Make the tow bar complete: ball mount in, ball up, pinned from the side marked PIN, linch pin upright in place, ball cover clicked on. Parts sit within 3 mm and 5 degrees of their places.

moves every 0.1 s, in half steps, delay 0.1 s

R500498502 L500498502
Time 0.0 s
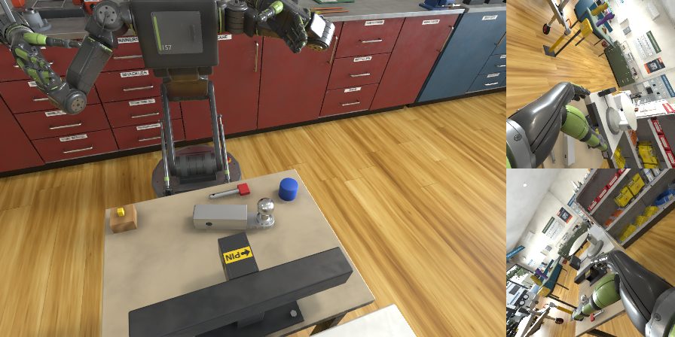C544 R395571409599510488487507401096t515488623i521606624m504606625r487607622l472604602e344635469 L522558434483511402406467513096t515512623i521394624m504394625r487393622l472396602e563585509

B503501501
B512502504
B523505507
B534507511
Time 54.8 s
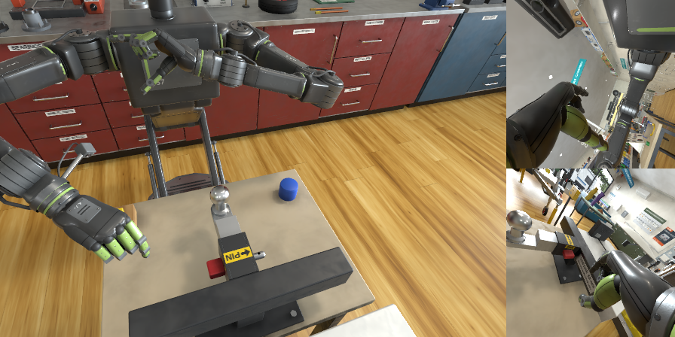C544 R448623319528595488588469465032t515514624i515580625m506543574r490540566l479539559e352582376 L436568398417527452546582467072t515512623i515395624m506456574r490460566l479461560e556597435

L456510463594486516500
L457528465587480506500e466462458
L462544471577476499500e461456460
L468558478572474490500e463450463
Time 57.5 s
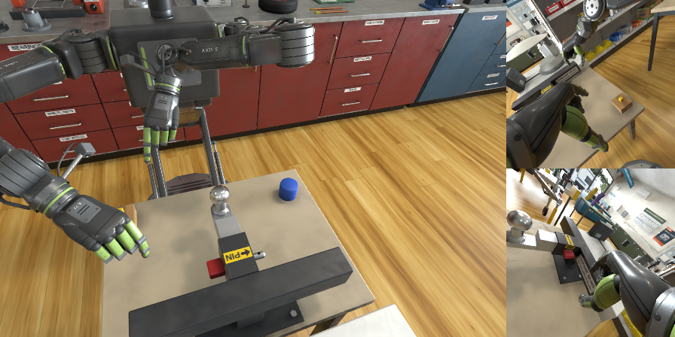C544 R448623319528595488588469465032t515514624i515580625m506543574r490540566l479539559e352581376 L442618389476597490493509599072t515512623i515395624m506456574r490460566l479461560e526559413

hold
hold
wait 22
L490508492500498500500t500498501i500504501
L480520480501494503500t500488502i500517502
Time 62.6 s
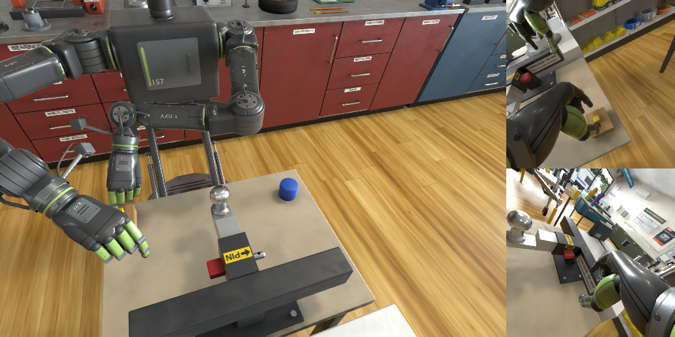C544 R448623319528595488588469465032t515514624i515580625m506543574r490540566l479539559e352581376 L419647366472596492472500596020t515477624i515428625m506456574r490460566l479461559e501601404

L501532503t500499500m500500501l500500501e500536511
L501530503t500497500i500503500m500500499l500499500e498534510
L502526501t500501500i500499500m500500501l500500501e498534512
L502514501t500496499i500504499m500500499l500500499e497522508
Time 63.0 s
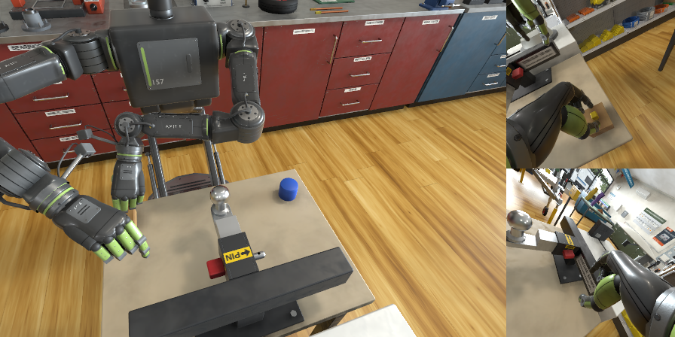C544 R448623319528595488588469465032t515514624i515580625m506543574r490540566l479539559e352581376 L419655365472596492473500596015t515474624i516432625m506457574r490460566l479461560e501611407

L501504503t500501500i499500500m500500501l500501500e499508504
hold
Lt500498501i500502501
Li500504500
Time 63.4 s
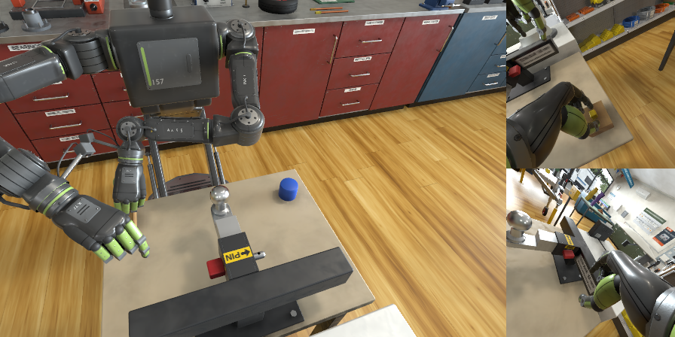C544 R448623319528595488588469465032t515514624i515580625m506543574r490540566l479539559e352581376 L419657365472596492473500596015t515474624i515432625m506457574r490460566l478461560e501612408

Lt500496500i500505500
Lt500495500i500506500
Lt500495500
Li501505500
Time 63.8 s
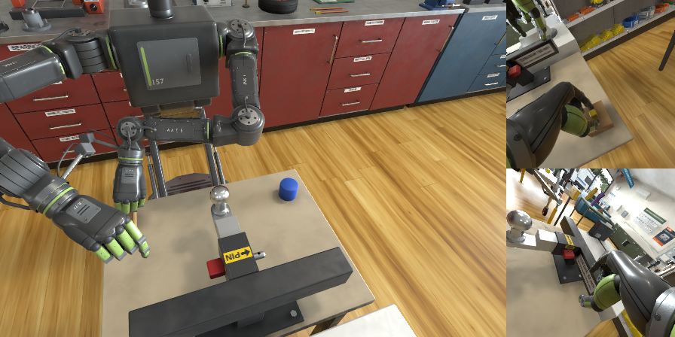C544 R448623319528595488588469465032t515514624i515580625m506543574r490540566l479539559e352581376 L419657365472596492473500596007t515469624i515437626m506457574r490460566l478461560e501612408

Lt500495500i501506500
Lt500495500i501506500
Lt500496499i500504499l501499500
Lt500491497i501508497m500500497r500500498l501499498
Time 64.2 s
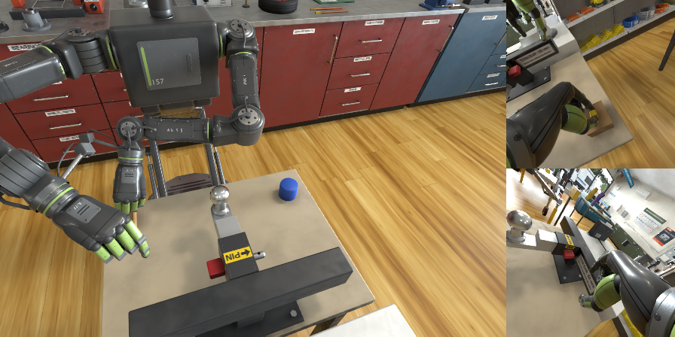C544 R448623319528595488588469465032t515514624i515580625m506543574r490540566l479539559e352581376 L419656365472596492473500596003t515467625i516441626m506457574r490460566l478461560e501612408

Lt501487495i502513495r500500497
Lm500500497l501500497
Lt502486495i503514495m500500497r500500497
Lm500500497r500500497l500500498
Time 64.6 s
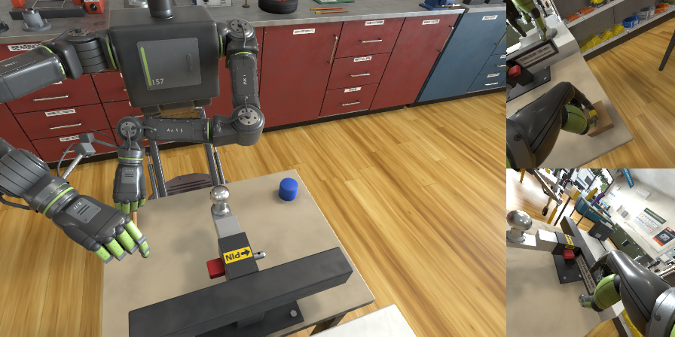C544 R448623319528595488588469465032t515514624i515580625m506543574r490540566l479539559e352581376 L419657365472596492473500596001t515465624i516441626m506457572r490460563l479461558e501612408

Li502514495m500500497l500500498
Lm500500497r500500497l500500498
hold
Lm500500497r500500497l500499498
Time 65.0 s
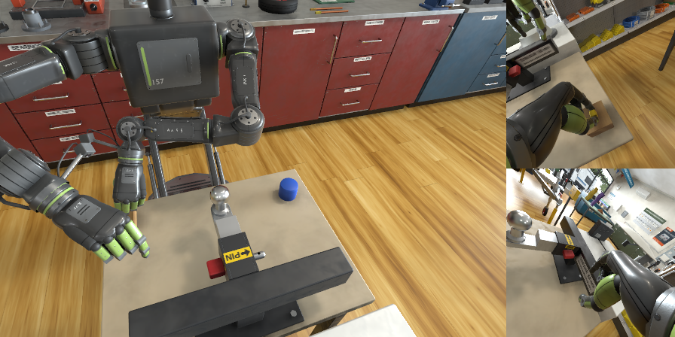C544 R448623319528595488588469465032t515514624i515580625m506543574r490540566l479539559e352581376 L419657365472596492473500596001t515465624i516441626m506456568r491460560l479461555e501612408

L501492503
L501476503t502486496m500500497r499499498l500499498
L501458503
L501450503
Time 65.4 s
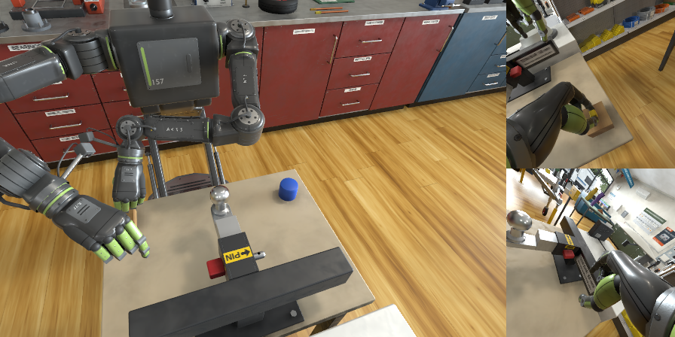C544 R448623319528595488588469465032t515514624i515580625m506543574r490540566l479539559e352581376 L419653365472596492473500596001t515465624i516442626m507456565r490459557l479460552e502610407

L504448501m500499498r500499499l500499499
L511448500e506468489
L525448496498500499500e519450488
L548442490r500498499e541442492
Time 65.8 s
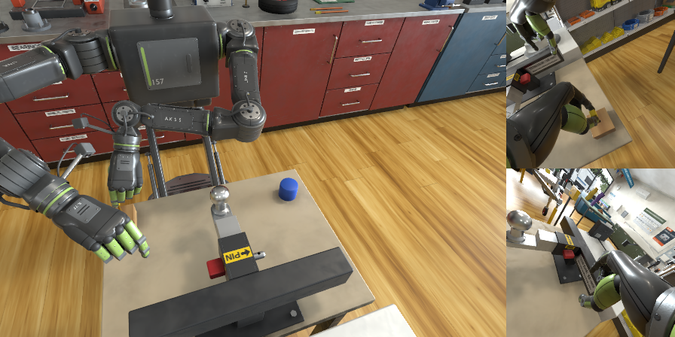C544 R448623319528595488588469465032t515514624i515580625m506543574r490540566l479539559e352581376 L420643365472596492473500596002t515465624i516441626m507455563r490458557l478459551e504603405

L566438488498500499500e557464502
L578436486496498499500
L580436485
L582436481496500499500
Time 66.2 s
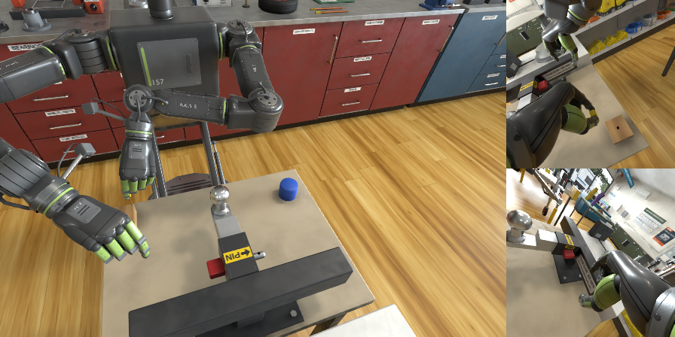C544 R448623319528595488588469465032t515514624i515580625m506543574r490540566l479539559e352581376 L435630362472596489472503596002t515465624i516441626m507455563r490457556l478458551e517596406

L584444480496500499500
L587452477496498499500
L593458474496498499500
L594470471496498499500e564482534
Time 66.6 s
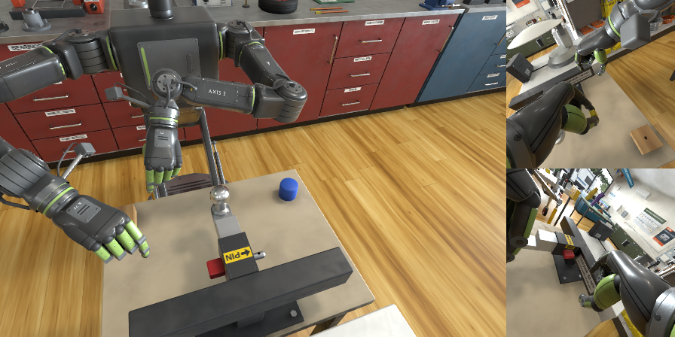C544 R448623319528595488588469465032t515514624i515580625m506543574r490540566l479539559e351581376 L450620358473595487471505596002t515465624i516441626m507455563r490457556l478458551e528592410

L596478465494498498500
L597486463494498498500
L596492465496498499500
L596494465496498499500
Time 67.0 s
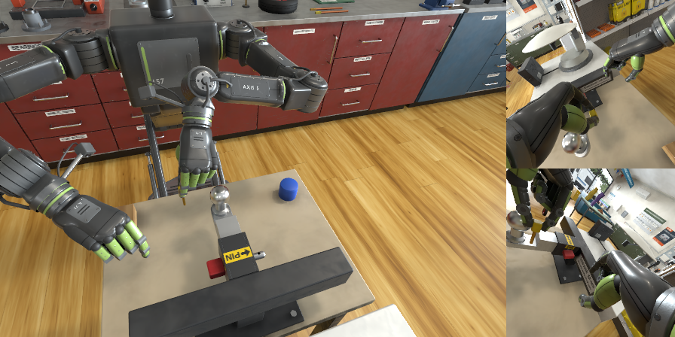C544 R448623319528595488588469465032t515514624i515580625m506543574r490540566l479539559e351581376 L471615350475595484470508595002t515465624i516441626m507455563r490457556l478458551e541590418

L595492462494498498500
L595492462
L594494464496498500500e531494531
L589500467494498500500
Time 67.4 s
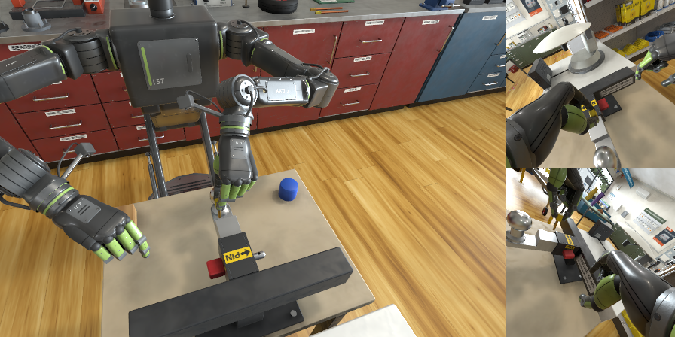C544 R448623319528595488588469465032t515514624i515580625m506543574r490540566l479539559e351581376 L492614342476595481469511595002t515465624i516441626m507455563r490457556l478458551e550591426

L580510468
L557526472496498499500
L537536480
L522540487
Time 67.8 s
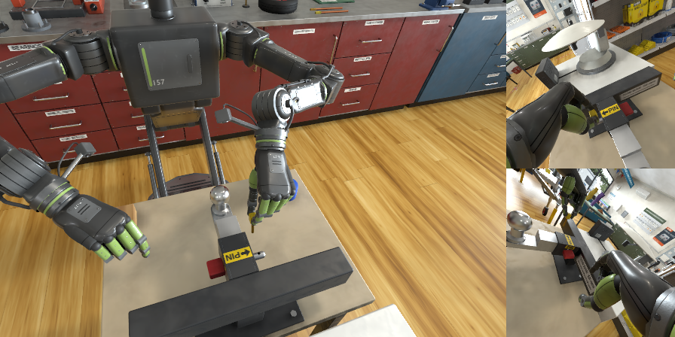C544 R448623319528595488588469465032t515514624i515580625m506543574r490540566l479539559e351581376 L508617334476595478468514594002t515465624i516441626m507455563r490457556l478458551e554592431

L512532490
L504520495
L502506501
L501500503
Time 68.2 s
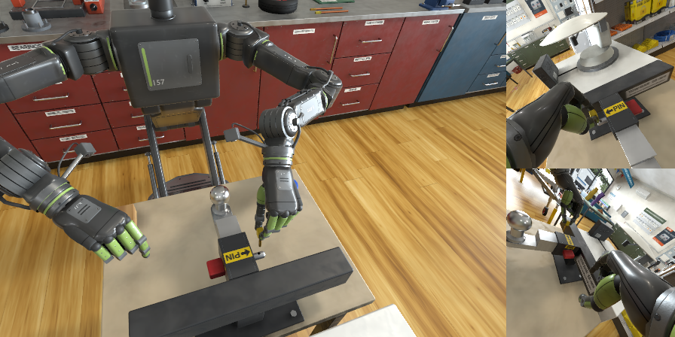C544 R448623319528595488588469465032t515514624i515580625m506543574r490540566l479539559e351581376 L512624332477595478468514594002t515465624i516441626m507455563r490457556l478458551e554595431

hold
L499498502
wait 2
L499498502498500499500
L497504501494500498500
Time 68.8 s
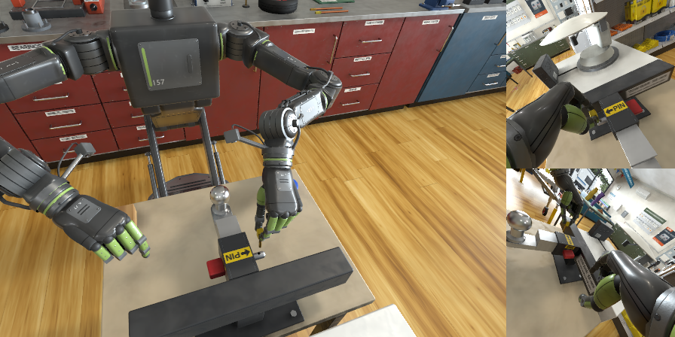C544 R448623319528595488588469465032t515514624i515580625m506543574r490540566l479539559e351581376 L512624332477595477468515594002t515465624i516441626m507455563r490457556l478458551e554596431

L496512500491500497500
L496514500491500497500
L497512501494500498500
L500512500496500499500
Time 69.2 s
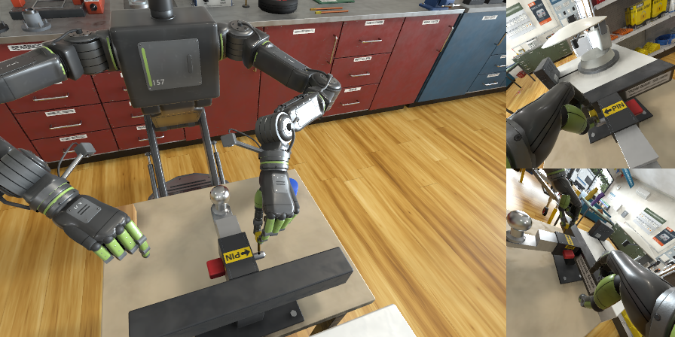C544 R448623319528595488588469465032t515514624i515580625m506543574r490540566l479539559e351581376 L511627331479594472468521593002t515465624i516441626m507455563r490457556l478458551e554598432

L500512500
L502510501
L500508500
hold
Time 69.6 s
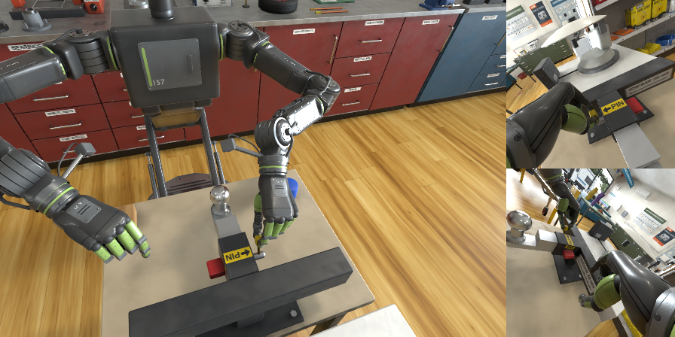C544 R448623319528595488588469465032t515514624i515580625m506543574r490540566l479539559e351581376 L511630331480594471468522592002t515465624i516441626m507455563r490457556l478458551e553600432

L499500502
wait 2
L502508501502500501500
L503518499504500500500
L501520496506500500500
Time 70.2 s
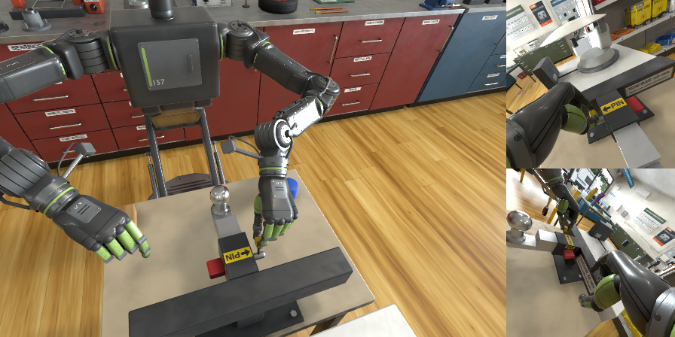C544 R448623319528595488588469465032t515514624i515580625m506543574r490540566l479539559e351581376 L511632330479594472468521593002t515465624i516441626m507455563r490457556l478458551e553601432

L501516496506500502500
L501514496506500502500e494498493
L503512499506500502500e495494492
L503510499508500503500
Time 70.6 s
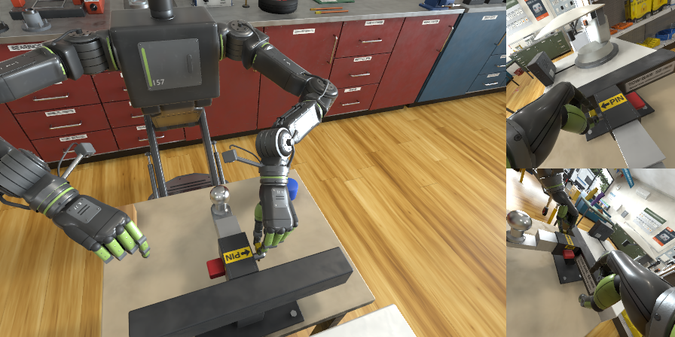C544 R448623319528595488588469465032t515514624i515580625m506543574r490540566l479539559e351581376 L511636329478595476468516593002t515465624i516441626m507455563r490457556l478458551e552601431

L503510499508500503500
L501506498
hold
hold
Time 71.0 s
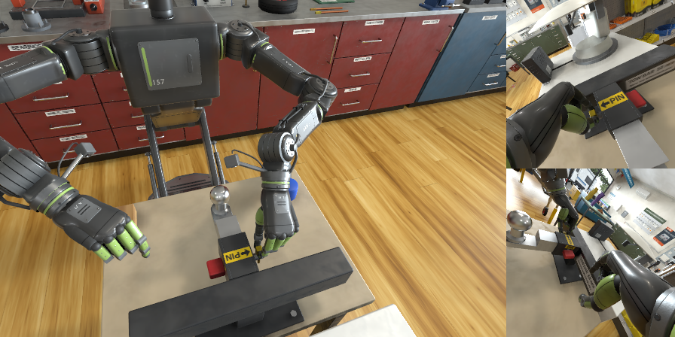C544 R448623319528595488588469465032t515514624i515580625m506543574r490540566l479539559e351581376 L512637329477595480468512594002t515465624i516442626m507455563r490457556l478458551e551600429

hold
Lt501493498i501507498
Lt499500500i500501500
Lt500502500i500498500
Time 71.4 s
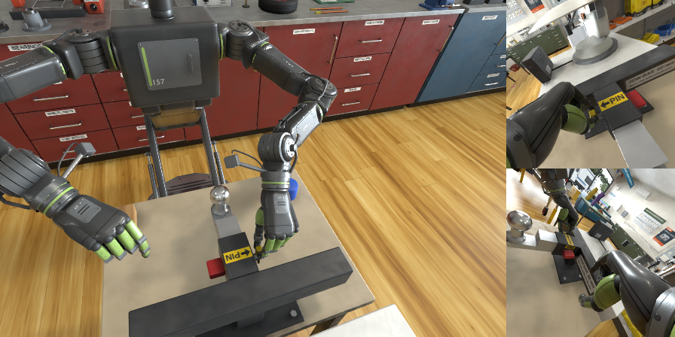C544 R448623319528595488588469465032t515514624i515580625m506543574r490540566l479539559e351581376 L512637329477595480468512594002t515465624i516441626m507455563r490457556l478458551e551600429

Lt500504500i499496500
Lt500508499i499491499m500500502r500501502l500501501
Lt500508499m500503504r500504504l500501504
Lt500505500i500495500m500501507r500501505l500501503
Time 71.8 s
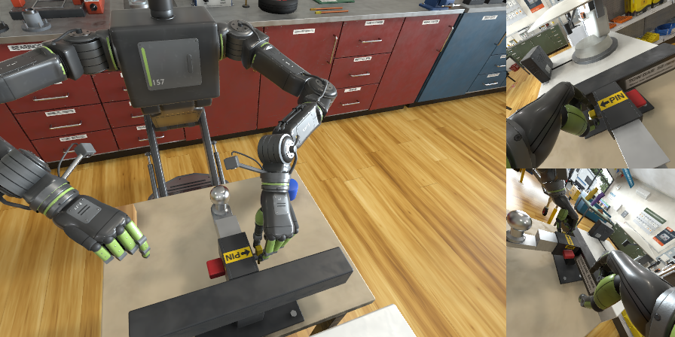C544 R448623319528595488588469465032t515514624i515580625m506543574r490540566l479539559e351581376 L512638329477595480468512594013t515473624i515434625m507456564r490458558l478459552e551600429

Lt500501500i500499500m500500504r500501503l501501505
L502498501m500500503r500499505l500500503
L501498498t500499500m499499504l500500503
L501498496l500500502
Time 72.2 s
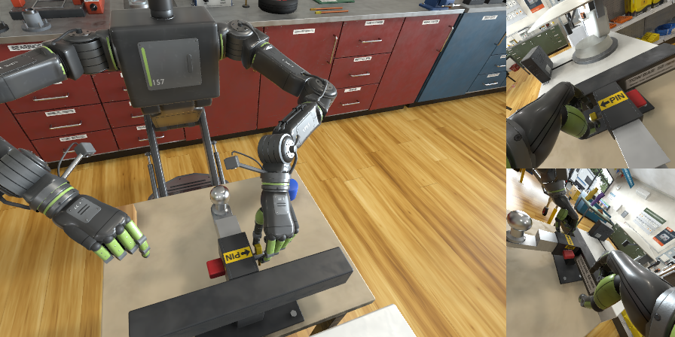C544 R448623319528595488588469465032t515514624i515580625m506543574r490540566l479539559e351581376 L512638328477595480468512594014t515474624i515432625m507457570r490459563l478460557e551601429

L502498494m500499504r500500502
L503496497
L503496499500500500500m500500502r500501501l501500501
Lr500501501
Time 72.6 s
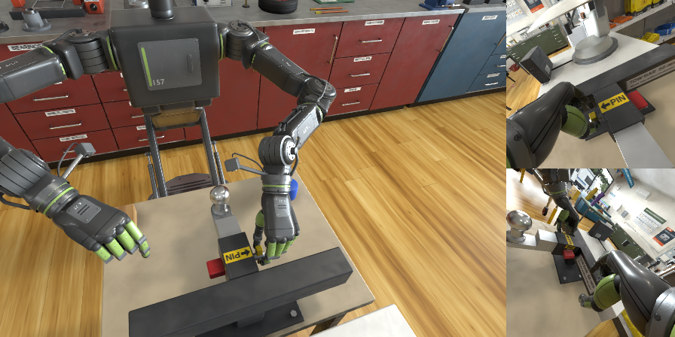C544 R448623319528595488588469465032t515514624i515580625m506543574r490540566l479539559e351581376 L512638327477595480468512594015t515474624i515432625m507456573r490459565l478460558e550600429

L499498502l500501501
Ll500501501
L500492506
L500480511
L505462515t500501500i500499500
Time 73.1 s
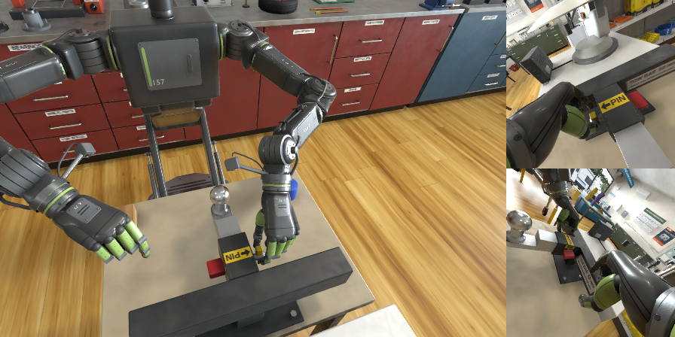C544 R448623319528595488588469465032t515514624i515580625m506543574r490540566l479539559e351581376 L512637328477595481468511594014t515474624i515432625m506456574r490460566l479461560e550600429

L509448516
L516440527t500511500i500490500
L523436542
L524442549t500511500i500490500
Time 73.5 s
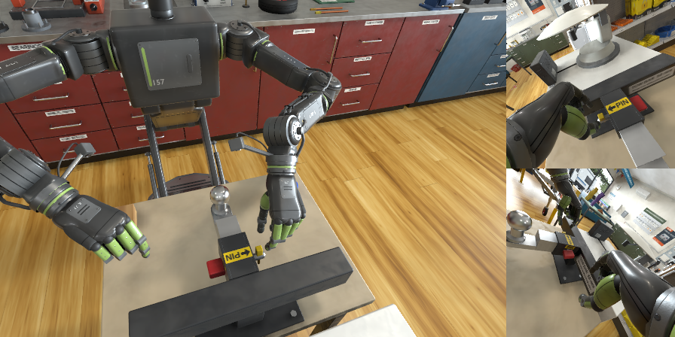C544 R448623319528595488588469465032t515514624i515580625m506543574r490540566l479539559e351581376 L515625333477595480468512594026t515481624i515425625m506456574r490460566l479461560e555595433

L522454544t500510500i500491500e527474531
L514468531t500507500
L505486515
hold
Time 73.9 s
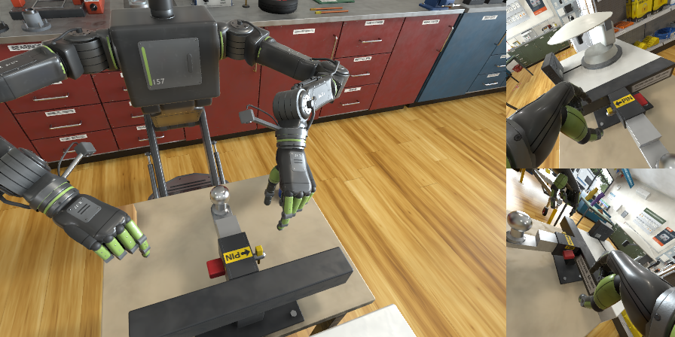C544 R448623319528595488588469465032t515514624i515580625m506543574r490540566l479539559e351581376 L518618340477595480468512594039t515490624i515416625m506456574r490460566l479461560e559591438

hold
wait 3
Lt500502500i501496500m500500504
Lt500509501i503489501m499497522
Lt500516500i506484500m499475543
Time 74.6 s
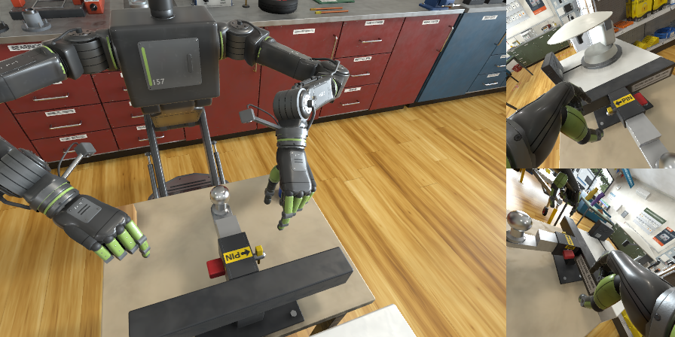C544 R448623319528595488588469465032t515514624i515580625m506543574r490540566l479539559e351581376 L518618340477595480468511594041t515492624i516414626m506456576r490460566l479461560e559591438

Lt500518499i506485500m500451545
Lt500513498i506489498m501442529
Lm501462509
Lm501480500
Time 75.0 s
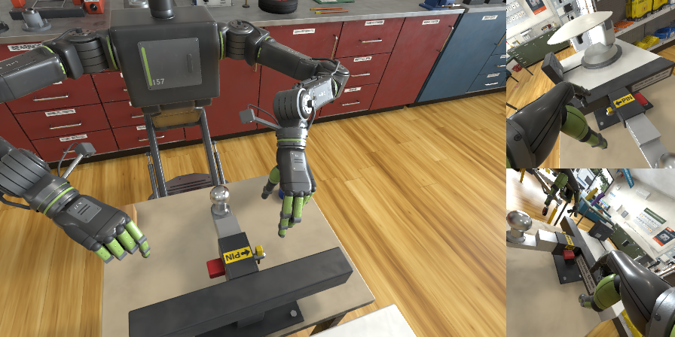C544 R448623319528595488588469465032t515514624i515580625m506543574r490540566l479539559e351581376 L518618340477595480468511594095t515511623i523396625m506406626r490460566l479461560e559591438

hold
L502500505m500497500
L507508522501498503500
L514516543500496504500i500499500m500502500
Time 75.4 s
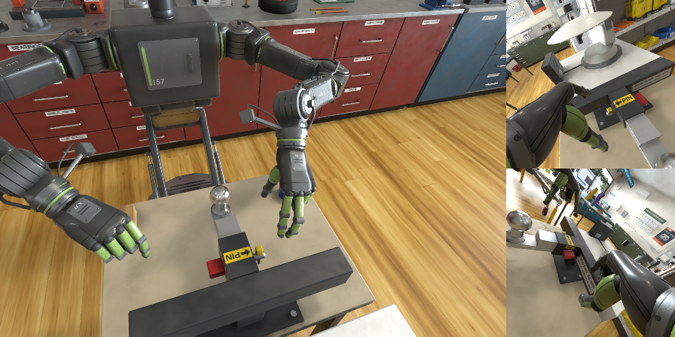C544 R448623319528595488588469465032t515514624i515580625m506543574r490540566l479539559e351581376 L518618340477595481468511594096t515512623i524396625m506395625r490460566l479461560e559591438

L522526561500494504500t501495502i500502501m500504501r500500499l500500499
L525532571502494507500t500497501i500502500m500503500r499500500
L526534575502492507500t500496501m500502500
L526534575501492509500i500501500m500502500r500500501l501500500
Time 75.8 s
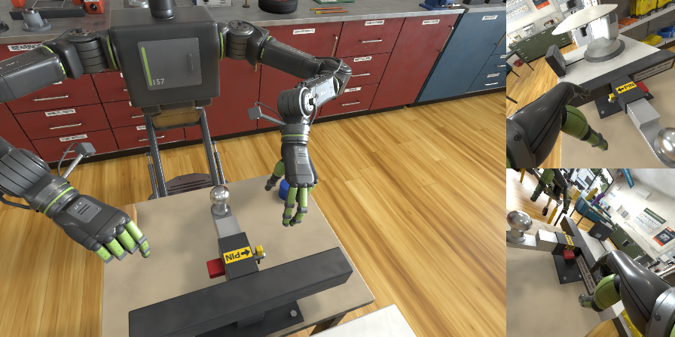C544 R448623319528595488588469465032t515514624i515580625m506543574r490540566l479539559e351581376 L522624351474595480464510593096t515509624i524398626m506398625r490460565l478461559e565594449

L526534575501494509500t500496501i500497499r501500500
L526534575502494507500t500498500i500498499m500502500
L526532574504492508500t500497501i500495499
L526534574504492508500t500493501i500498499m500504500r499500498l500499498
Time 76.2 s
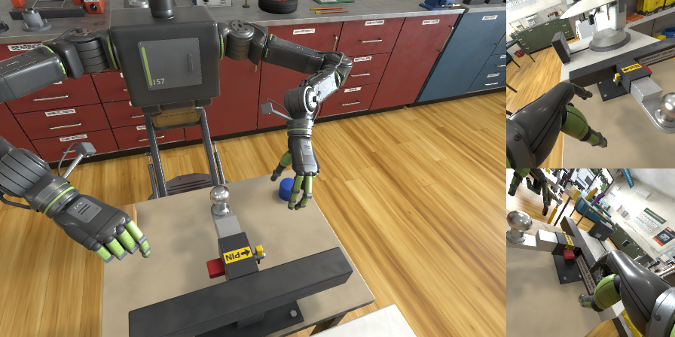C544 R448623319528595488588469465032t515514624i515580625m506543574r490540566l479539559e351581376 L528631368470593479458507591089t515506625i523403627m506400625r491460566l479461559e570596467

L524534575502494507500t500499499m500502500r499500500l500500501
L523534577501494509500t500499499i501499499m500503500l500500501
L524534575501492509500i501497498
L525532571502492507500t500499500i501496498m500502500
